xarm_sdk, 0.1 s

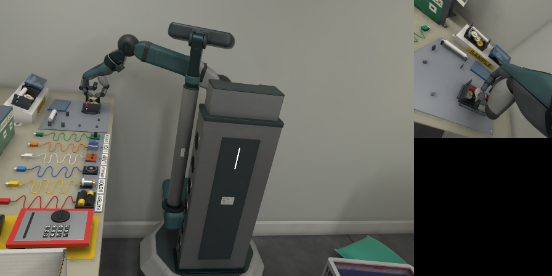R 129 495 836, 0 0 -100, 17 99 0, 1, tips 18 34 106, 19 56 108, 7 43 67. Base. Camera -1118 366 1290, 88 -23 -41, -18 -97 16
arm.set_servo_cartesian([129.3, 494.8, 836.1, -179.8, -0.1, 170.2])
arm.set_gripper_position(6)
arm.move_thumb(17.5, 34.2, 106.2)
arm.move_index(18.5, 56.3, 107.9)
arm.move_middle(6.8, 43.5, 67.1)
base.move(0.0, 0.0, 0.0)

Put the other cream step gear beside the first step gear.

arm.set_servo_cartesian([132.7, 494.5, 836.5, -179.8, -0.1, 169.9])
arm.set_gripper_position(4)
arm.move_thumb(17.5, 36.3, 105.0)
arm.move_index(18.7, 53.6, 106.6)
arm.move_middle(6.8, 43.5, 67.0)
base.move(0.2, 0.0, 0.0)
